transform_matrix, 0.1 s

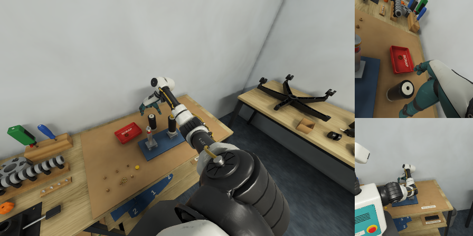R 558 -445 156, 0 0 -100, 73 68 0, 96, tips 15 -12 123, 23 104 125, 6 100 126, -10 41 66, -22 39 60. Base. Head -51 42. Camera 65 -70 701, 43 -57 -70, -78 -62 3
matrix: -0.679 0.734 0.002 0.558 0.734 0.679 0.001 -0.445 -0.001 0.002 -1.000 0.156; gripper: 0.096; thumb: 0.015 -0.012 0.123; index: 0.023 0.104 0.125; middle: 0.006 0.100 0.126; ring: -0.010 0.041 0.066; little: -0.022 0.039 0.060
base: 0.000 0.000 0.000
head: -0.896 0.739

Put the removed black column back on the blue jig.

matrix: -0.679 0.734 0.002 0.558 0.734 0.679 0.001 -0.445 -0.001 0.002 -1.000 0.157; index: 0.023 0.106 0.124; middle: 0.007 0.107 0.125; ring: -0.010 0.041 0.065; little: -0.021 0.038 0.059
